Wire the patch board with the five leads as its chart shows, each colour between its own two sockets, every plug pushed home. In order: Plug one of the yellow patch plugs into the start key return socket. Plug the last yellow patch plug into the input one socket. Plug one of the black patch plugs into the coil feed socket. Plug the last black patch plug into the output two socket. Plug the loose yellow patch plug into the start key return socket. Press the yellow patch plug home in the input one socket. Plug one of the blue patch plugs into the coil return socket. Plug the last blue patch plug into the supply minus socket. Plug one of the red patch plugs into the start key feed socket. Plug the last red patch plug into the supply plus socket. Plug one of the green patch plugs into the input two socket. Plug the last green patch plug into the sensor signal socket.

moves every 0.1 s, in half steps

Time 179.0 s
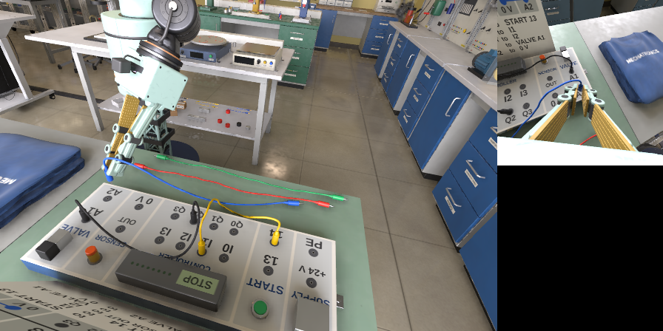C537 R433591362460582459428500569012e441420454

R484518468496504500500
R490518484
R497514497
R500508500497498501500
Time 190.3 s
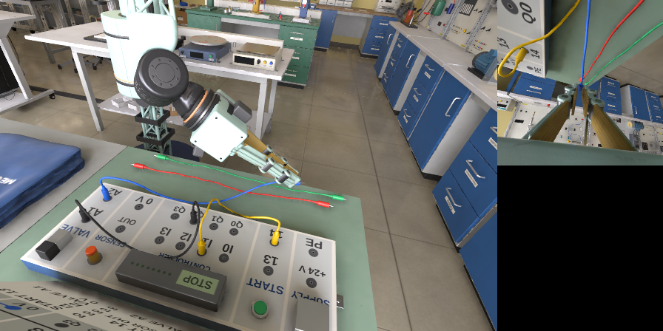C537 R530591366578563501496503600012e438452437

R458406505491490533500
R446418506491488538500
R437432504491488538500
R429450505490488540500
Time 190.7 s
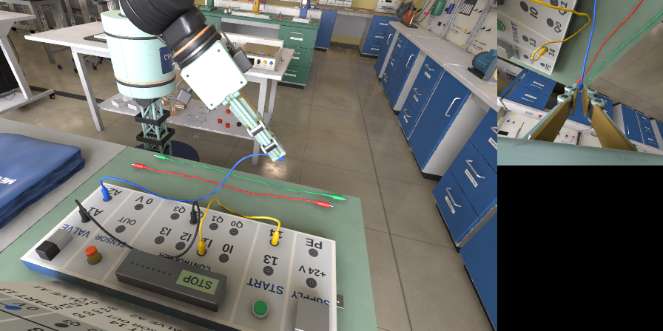C537 R518574367561579500487509599012e436429447

R425464505490488540500
R421478503490488540500
R416488501490488540500
R416498501490490540500
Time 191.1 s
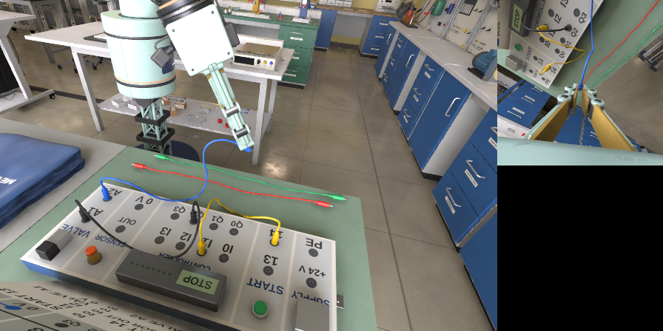C537 R502570368542591498478513597012e434417453

R416508501490490541500
R417516499490490541500
R418522495487490542500
R420526492487490542500
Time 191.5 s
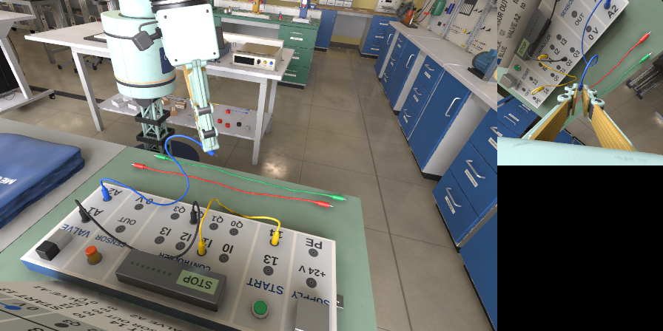C537 R484573368518598493467513594012e435413457

R425530490488490541500
R429532487488490541500
R435534488487490542500
R443534485485492542500
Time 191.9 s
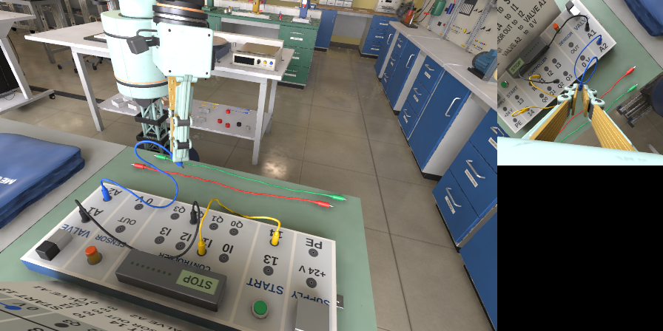C537 R467580365490598484456510589012e440416457

R447534482485492542500
R454532481486490540500
R461532480486490540500
R466528478486490540500
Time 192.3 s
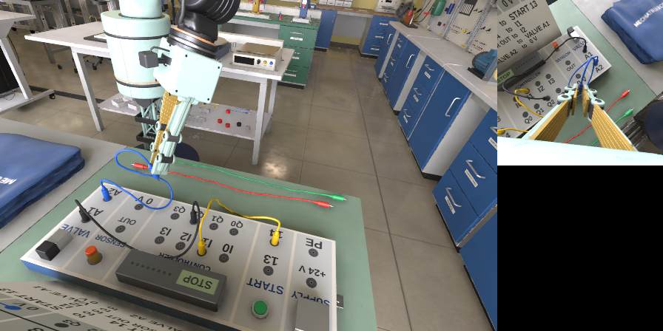C537 R459586362470592476448505586011e448423455

R472528476484488539500
R475526473487490534500
R473522468491496520500
R476522471494498508500
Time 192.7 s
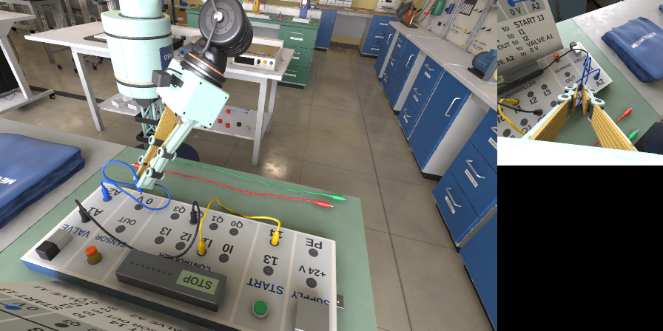C537 R452592355453582468443499582011e455434452

R488518483
R497516497
R500512500
R500508500
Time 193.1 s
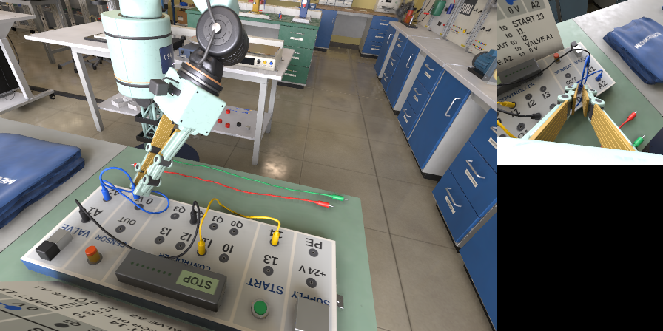C537 R451595354453581466442500582011e454437451

hold
hold
hold
R502508496504500502500
R501516494
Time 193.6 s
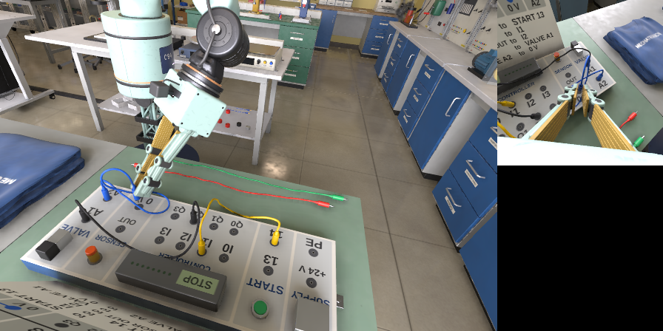C537 R451596353452582468442499582011e455438450

R500520496
R501516498499500502500
R502520501
R500526500
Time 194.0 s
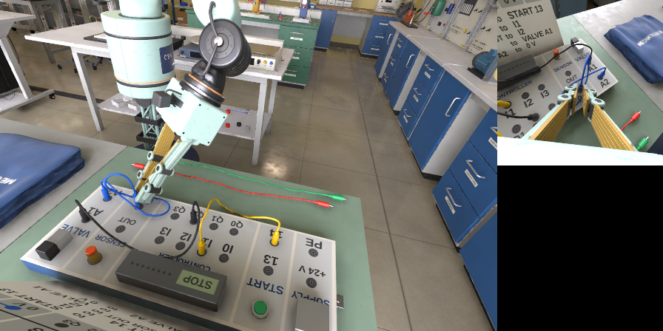C537 R451600353451581468443498582012e456442449

R500528500
R500526500501500498500
hold
R500516500
hold
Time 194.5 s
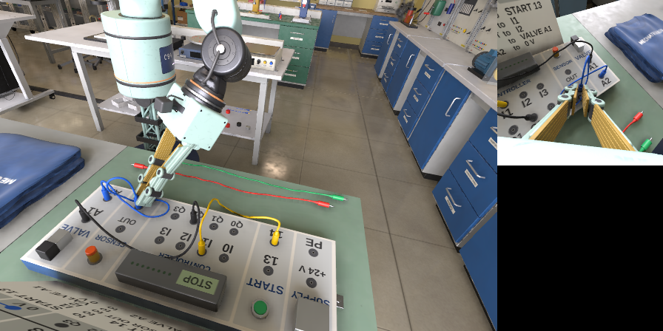C537 R451602353451581468443498582012e457445448

hold
R500510500
R500504500502500496512
hold
hold
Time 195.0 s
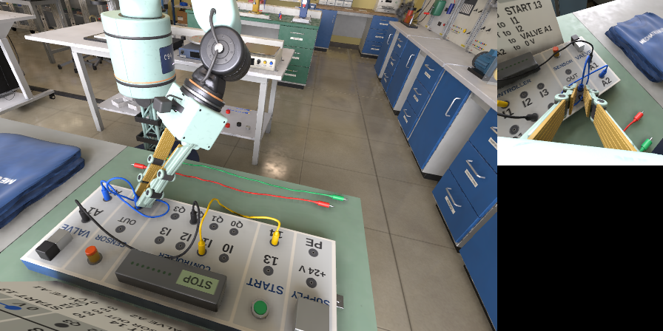C537 R451602353451581468443498582023e456444448

hold
R501500503
R506484507
R515462511502498501500
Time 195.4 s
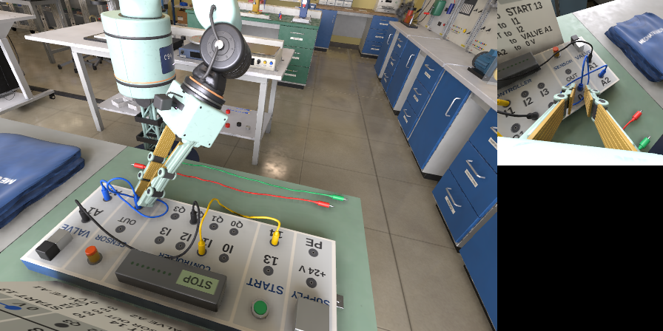C537 R452600354452582468443498582024e456443448

R525436518508492502500
R532420521516486503500
R529424522524480505500
R525436518529478504500
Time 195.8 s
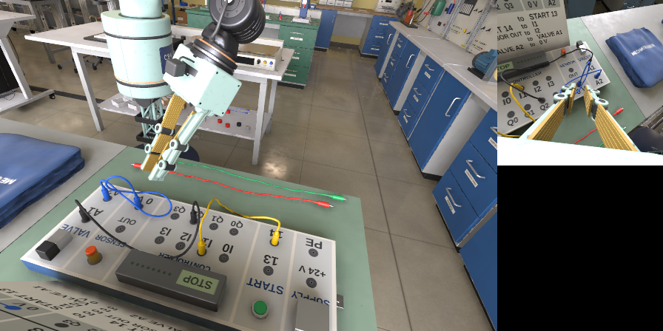C537 R458584358454584472433487573024e456431455

R519446516531476505500
R518450519531476505500
R516456518531476505500
R512462517530476507500
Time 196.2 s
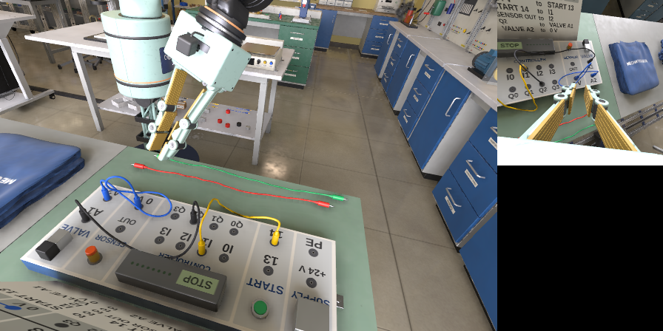C537 R462575362455587480422473557024e455426457

R509468515530476507500
R507472519531476505500
R505478518531476505500
R502486519530476507500
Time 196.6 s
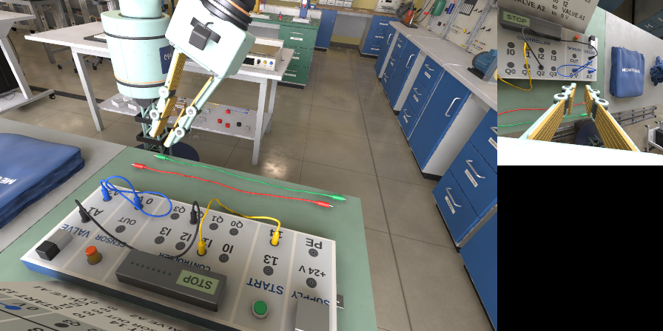C537 R464568366454588491414458530024e455425458

R501492518530474507500
R499496517531474505500
R496498518531476505500
R494504517528476506500
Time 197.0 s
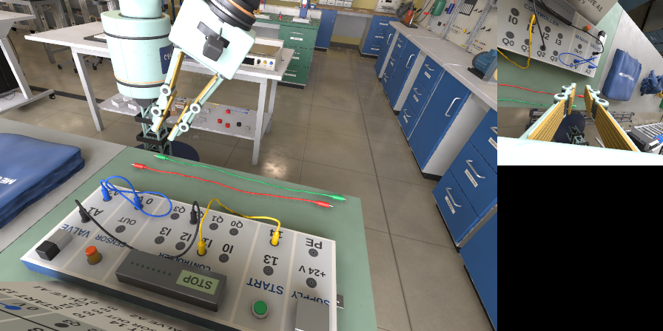C537 R463567370451587501413451503024e456429456

R493508519528476506500
R493512521528476506500
R491516520530474507500
R491518520530474507500
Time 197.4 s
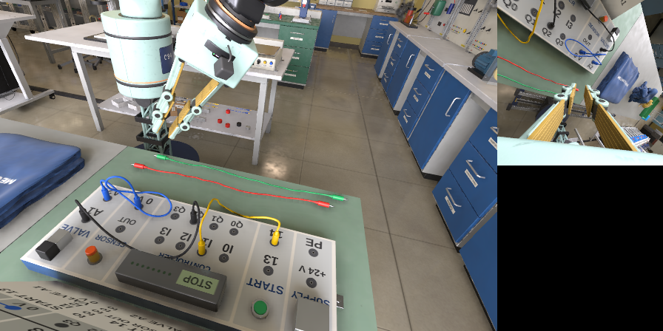C537 R462570374446584509417450475024e457434454

R491520520528476506500
R491524520528476506500
R493524521528476506500
R493526521528474506500
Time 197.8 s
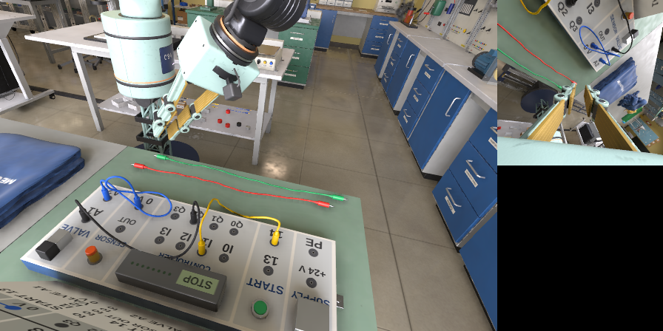C537 R460575379441579516426455450024e460442451

R493528521528474506500
R492528523528474506500
R494532522530474507500
R494528522529476509500
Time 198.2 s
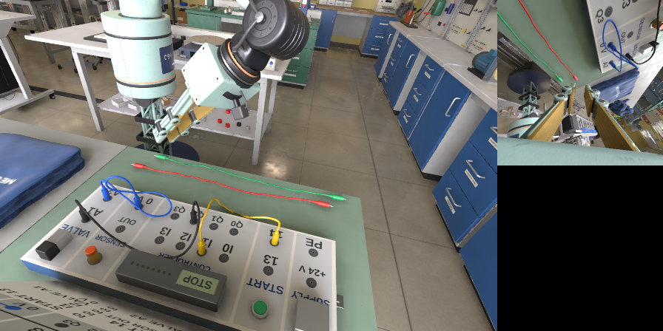C537 R458581384434573520440466428024e464450450

R495530520527476508500
R497530516528474506500
R497530516528474506500
R498532514528474506500
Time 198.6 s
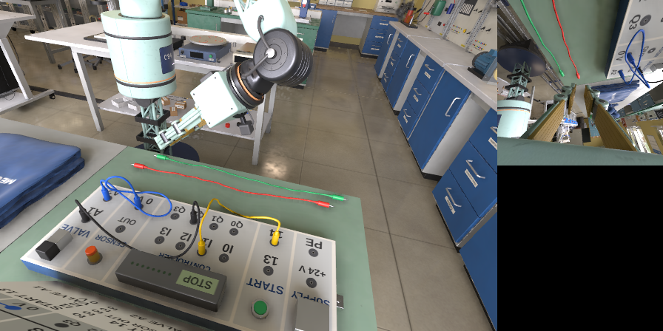C537 R457587387427565521457480412024e468459449

R500532515528474506500
R501532512526476505500
R498528508522480506500
R497522505516484503500
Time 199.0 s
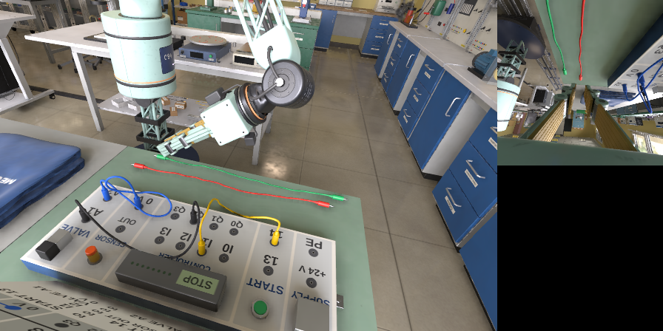C537 R457593389422559520472495404024e473468449

R500518504510488502500
R501516503506492501500
R502514501
R500506500500500500500
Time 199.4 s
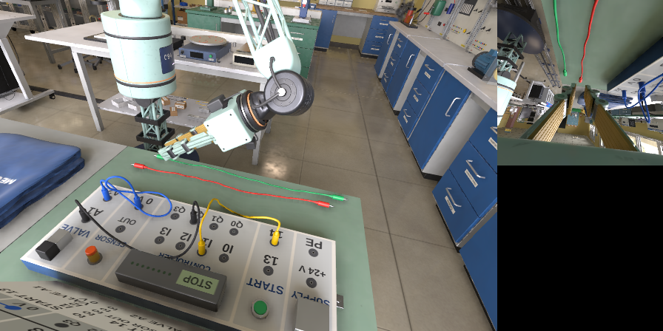C537 R457597390420557519478500403024e474472449

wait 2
R500500500
hold
R497502501
R480506504
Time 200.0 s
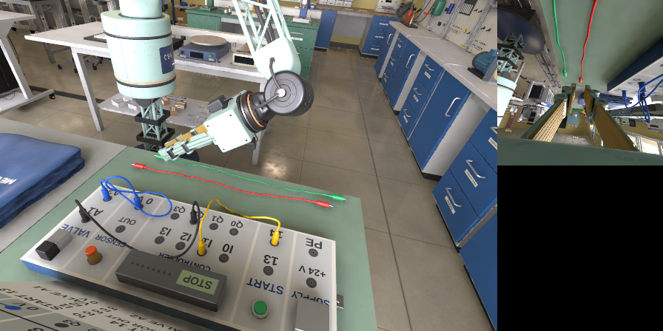C537 R457597390420557519478500403024e474472449

R461510508
R444516512
R434522514
R432532515
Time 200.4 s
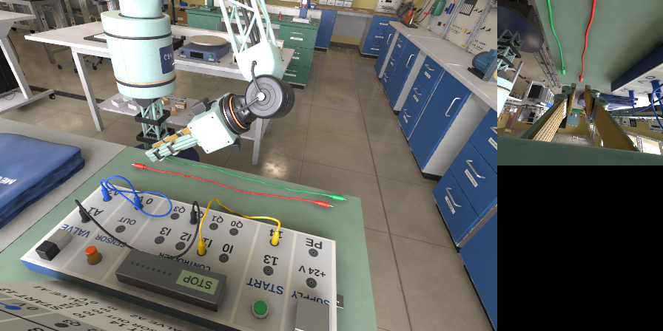C537 R446601392420557518478500403024e470468447

R436536514
R456536510
R473534505
R490532502
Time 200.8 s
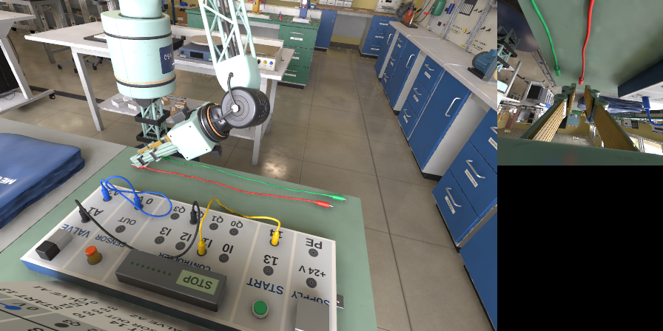C537 R436608395420557519477500403024e465469444

R497528501
R502518501
R502510501
hold
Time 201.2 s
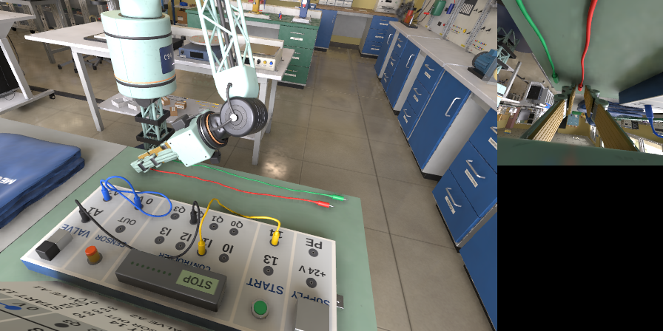C537 R435612395420557519477500403024e465473443

hold
R500504500500500500490
R500504500500500500490
R500504500499498497490
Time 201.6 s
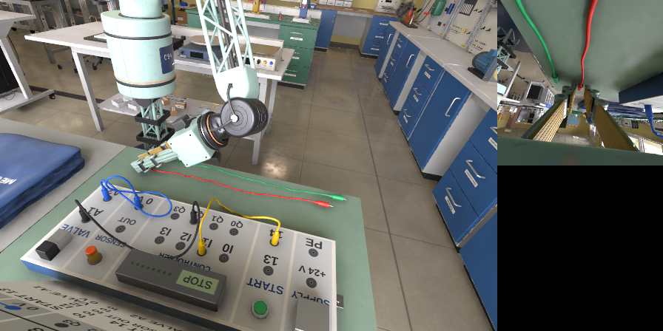C537 R435612395420557519477500403017e466473443

R500504500499498497490
R500504500500500500486
hold
hold
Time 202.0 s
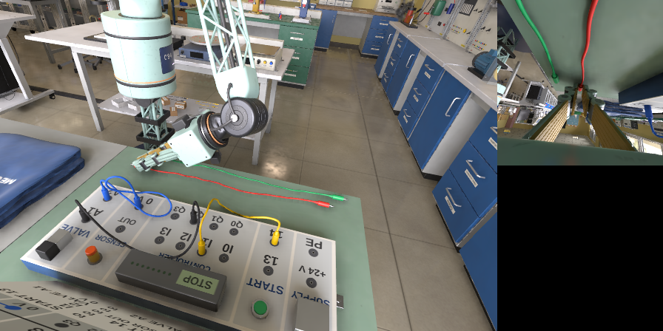C537 R435612395420557518478500403012e466473443

hold
R500494500
R500480500
R502454501499500497500
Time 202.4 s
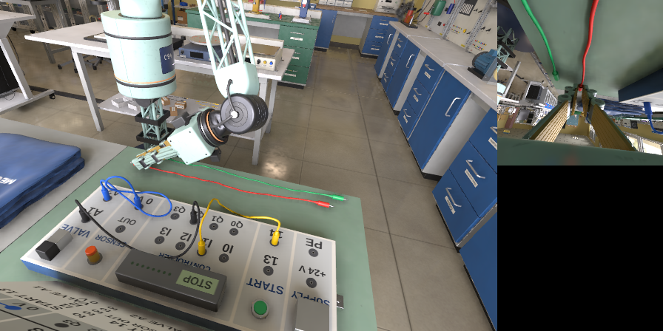C537 R435610395420557518478500402011e465471444

R507430499
R513412495499502493500
R518404489495504487500
R524402482492506479500
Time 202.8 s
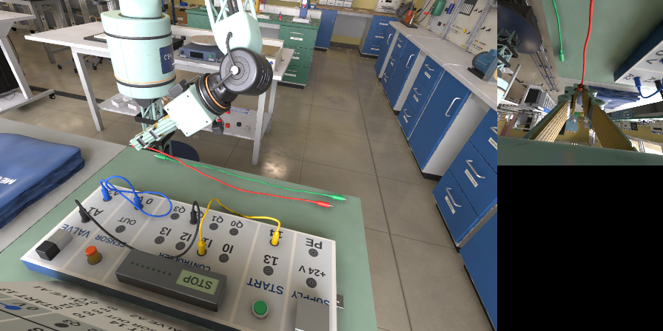C537 R438591393424564516478498403011e463453448

R532402478491506472500
R543410469491508467500
R553420461489508466500
R560436451487506465500
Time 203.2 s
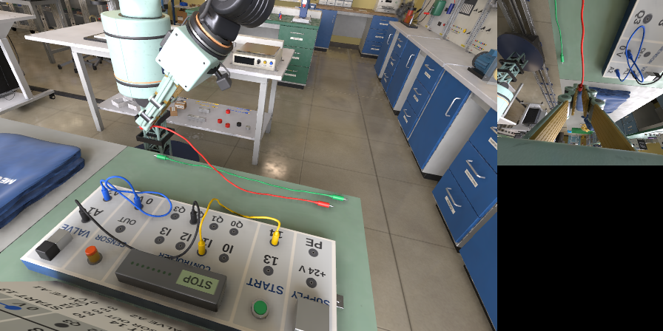C537 R449572386442580513473495404011e455431454

R565452444488506464500
R569468437486506463500
R572482430486506463500
R574494426485504462500
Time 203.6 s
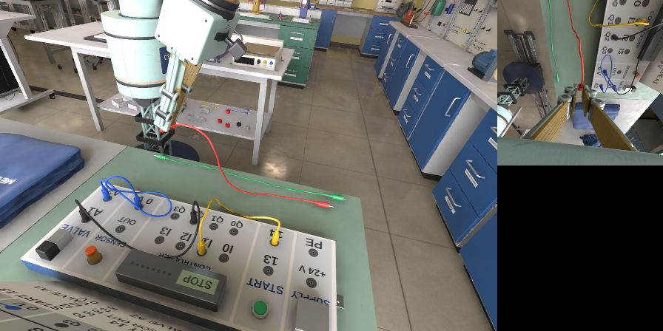C537 R464566373463593507467495406011e450424455

R574504422485504460500
R572514421484504459500
R571522418483504461500
R570530420483506461500
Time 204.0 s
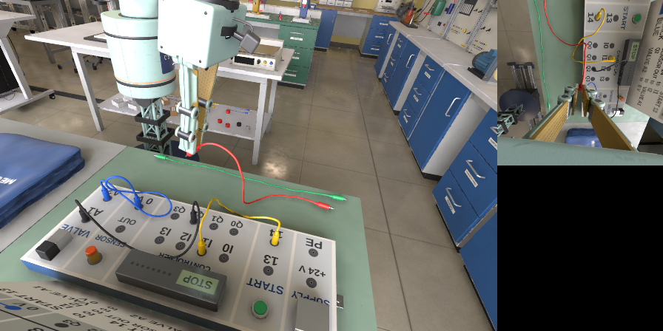C537 R477568358485599501463495407011e446428451

R568534419484506459500
R566536420482504459500
R563538421480504458500
R558540428482506459500
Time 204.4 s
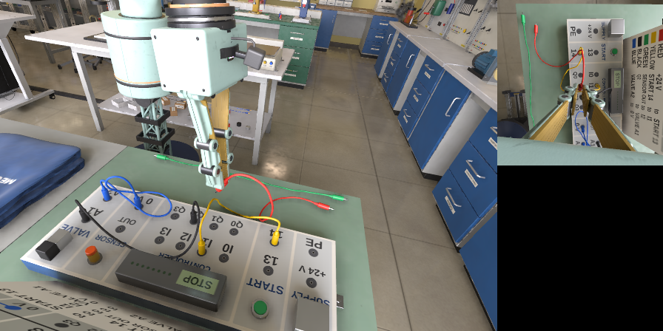C537 R493576340513599490458496410011e443436445

R556542431482506459500
R551540438482506459500
R545540446482506459500
R541538449481504460500
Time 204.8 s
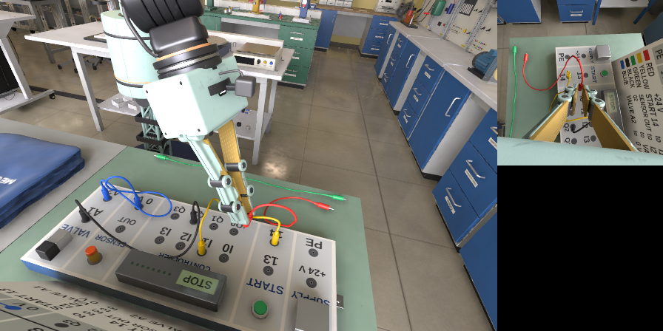C537 R503583328534592480453498412011e438445440

R540536452484504464500
R537534458487504470500
R536532464
R532528473495502491500
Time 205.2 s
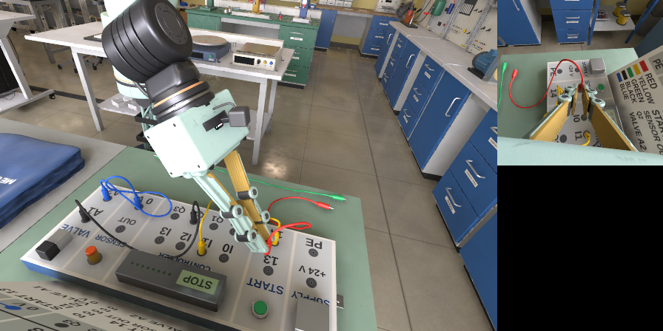C537 R511590319550582473451501413011e436455435

R518524489
R506518496
R500516500
hold
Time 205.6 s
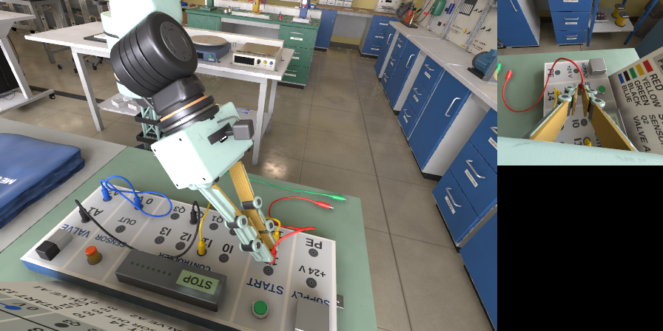C537 R514595317551581471451500413011e438459434

R500504500
hold
hold
hold
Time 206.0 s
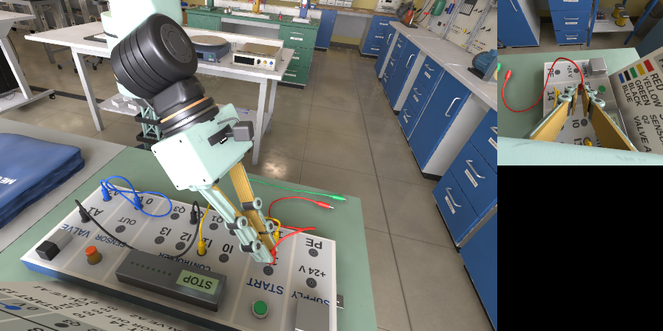C537 R514595317551581471451500413011e438460434

hold
hold
hold
hold
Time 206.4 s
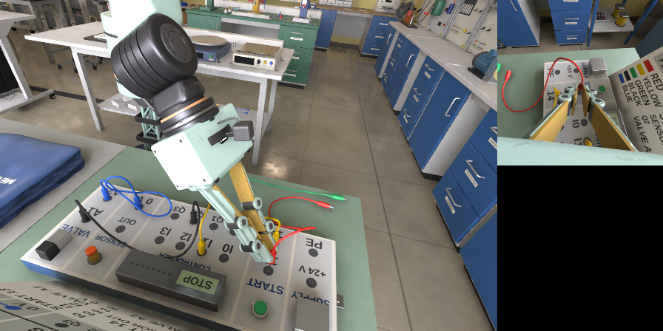C537 R514595317551581471451500413011e438460434

R498510499499500502500
R497520501497500503500
R500522500
R500516500
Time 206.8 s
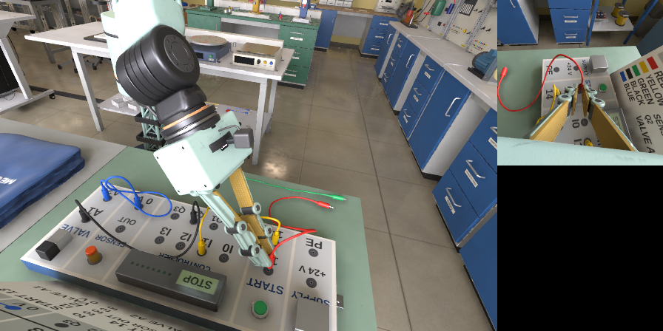C537 R514598317550581470451499413011e438461433

R498518499
R500526500
R500528500
R500526500
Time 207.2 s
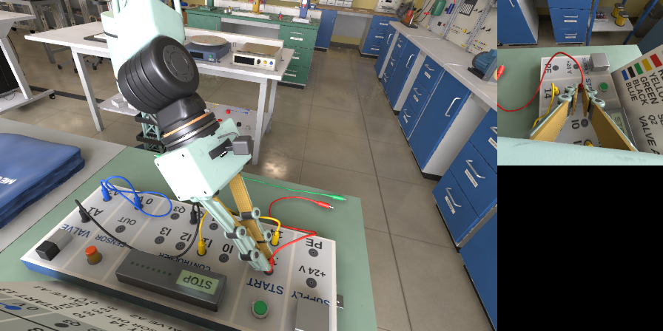C537 R514601317551580470451498413011e438464433

R499524502
hold
hold
hold
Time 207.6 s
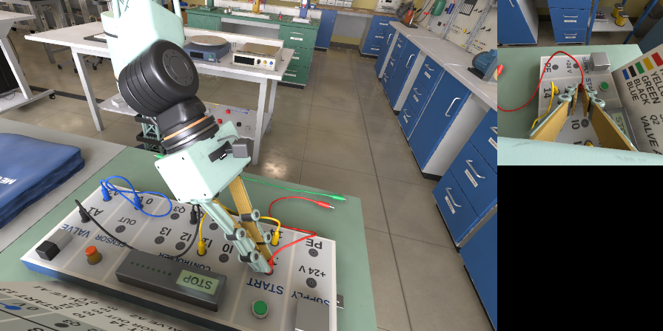C537 R514602317551581470451498413011e438465432

hold
R499510502
R499504502503500503512
hold
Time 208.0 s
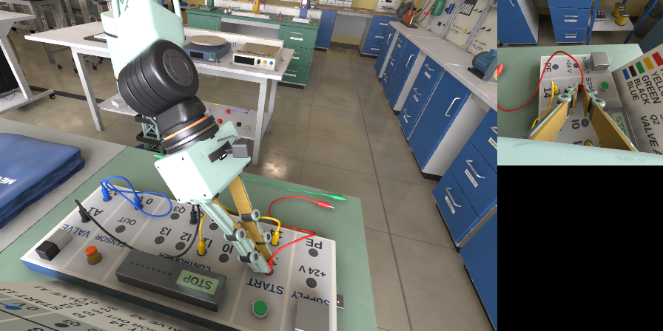C537 R513603317551581470451499413018e438465432

hold
R500498500
R500496500
R493482506
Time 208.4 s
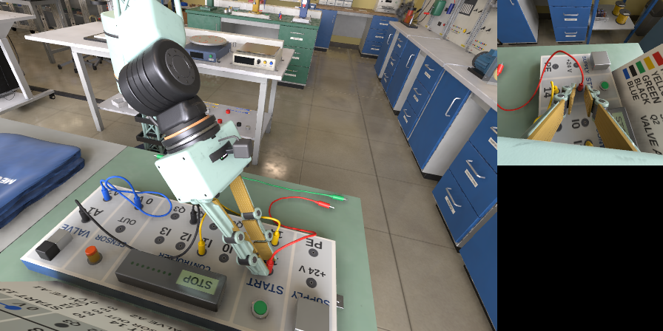C537 R513602318550581470451499413024e438465433

R484462510500502500500
R475436515508508497500
R471426520516514494500
R473432521521520492500
